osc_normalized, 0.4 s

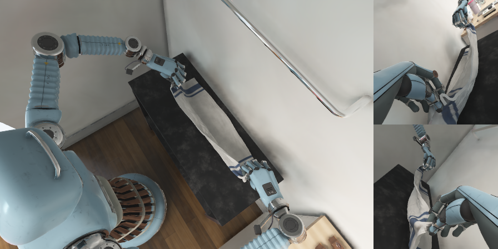R 590 -231 166, 5 17 -98, 26 95 18, 0, tips 17 81 124, 26 96 128, 7 95 127, -11 90 122, -28 93 106. L 578 277 153, 11 -13 -98, -59 79 -17, 0, tips 16 -78 124, 28 -90 128, 8 -92 129, -11 -90 122, -28 -93 106. Camera 328 -191 1015, 20 29 -94, 83 -55 0

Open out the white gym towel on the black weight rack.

[-0.253, 0.000, -0.373, -0.126, 0.024, 0.137, 1.00, 0.000, 0.000, 0.000, 0.000, 0.000, 0.000, 0.000, 0.000, 0.000, 0.000, 0.000, 0.000, 0.000, 0.000, 0.000, -0.275, -0.004, -0.337, 0.096, 0.073, -0.044, 1.00, 0.000, 0.000, 0.000, 0.000, 0.000, 0.000, 0.000, 0.000, 0.000, 0.000, 0.000, 0.000, 0.000, 0.000, 0.000]
